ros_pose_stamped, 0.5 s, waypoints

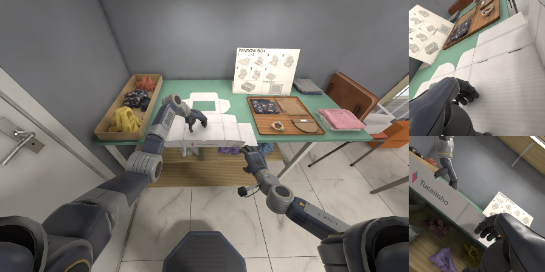R 454 -182 25, 56 10 -82, 81 14 57, 66, tips 15 6 124, 21 87 125, 4 87 125, -12 88 122, -28 89 108. L 672 36 16, 1 0 -100, -50 87 -1, 66, tips 15 -6 124, 21 -88 125, 4 -87 125, -13 -88 122, -27 -88 109. Base. Head 0 49. Camera 110 -1 586, 66 0 -75, 0 -100 0
right_pose: {position: {x: 0.4543, y: -0.1823, z: 0.0254}, orientation: {x: 0.616, y: 0.730, z: 0.227, w: 0.190}}
right_gripper: {position: 0.0663}
right_thumb: {thumb_x: 0.0150, thumb_y: 0.0060, thumb_z: 0.1244}
right_index: {index_x: 0.0212, index_y: 0.0873, index_z: 0.1255}
right_middle: {middle_x: 0.0040, middle_y: 0.0875, middle_z: 0.1254}
right_ring: {ring_x: -0.0125, ring_y: 0.0879, ring_z: 0.1218}
right_little: {little_x: -0.0279, little_y: 0.0894, little_z: 0.1085}
left_pose: {position: {x: 0.6725, y: 0.0363, z: 0.0162}, orientation: {x: -0.259, y: 0.966, z: -0.002, w: 0.006}}
left_gripper: {position: 0.0663}
left_thumb: {thumb_x: 0.0148, thumb_y: -0.0060, thumb_z: 0.1243}
left_index: {index_x: 0.0208, index_y: -0.0875, index_z: 0.1255}
left_middle: {middle_x: 0.0039, middle_y: -0.0872, middle_z: 0.1253}
left_ring: {ring_x: -0.0127, ring_y: -0.0878, ring_z: 0.1218}
left_little: {little_x: -0.0273, little_y: -0.0882, little_z: 0.1095}
base: {forward: 0.0000, left: 0.0000, turn_left: 0.000}
head: {pan: 0.001, tilt: 0.849}

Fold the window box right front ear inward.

right_pose: {position: {x: 0.4607, y: -0.1818, z: 0.0201}, orientation: {x: 0.620, y: 0.735, z: 0.210, w: 0.177}}
right_gripper: {position: 0.0659}
right_thumb: {thumb_x: 0.0150, thumb_y: 0.0067, thumb_z: 0.1246}
right_index: {index_x: 0.0210, index_y: 0.0877, index_z: 0.1255}
right_middle: {middle_x: 0.0040, middle_y: 0.0882, middle_z: 0.1254}
right_ring: {ring_x: -0.0125, ring_y: 0.0877, ring_z: 0.1218}
left_pose: {position: {x: 0.6706, y: 0.0371, z: 0.0094}, orientation: {x: -0.259, y: 0.966, z: 0.001, w: 0.002}}
left_gripper: {position: 0.0667}
left_thumb: {thumb_x: 0.0150, thumb_y: -0.0066, thumb_z: 0.1244}
left_index: {index_x: 0.0209, index_y: -0.0876, index_z: 0.1255}
left_middle: {middle_x: 0.0049, middle_y: -0.0884, middle_z: 0.1254}
left_ring: {ring_x: -0.0127, ring_y: -0.0877, ring_z: 0.1218}
left_little: {little_x: -0.0277, little_y: -0.0893, little_z: 0.1093}
